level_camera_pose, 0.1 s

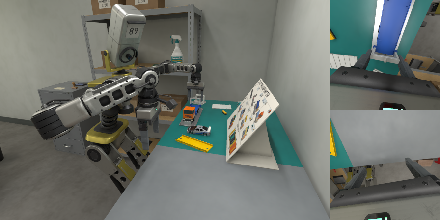R -61 325 574, 0 100 0, -23 0 -97, 110. L 192 408 1220, 0 100 0, -94 0 33, 71. Base. Camera 1294, -2 37 93, 100 4 0
R485581394500600500477500403110 L548602555500600500406500533071 B500500500

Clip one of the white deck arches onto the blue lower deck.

L548602555500600500406500533082
